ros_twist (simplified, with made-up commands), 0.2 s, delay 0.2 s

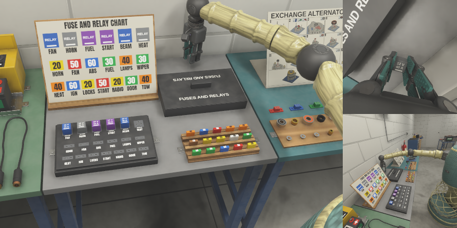R 996 -400 856, -1 0 -100, 100 0 -1, 27. Base. Camera 109 450 1747, 53 -46 -71, -60 -79 6

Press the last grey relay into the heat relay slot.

twist: {linear: {x: -0.145, y: 0.184, z: 0.058}, angular: {x: -0.03, y: -0.04, z: -1.11}}
gripper: {position: 0.000}
cmd_vel: {linear: {x: 0.000, y: 0.000}, angular: {z: 0.00}}
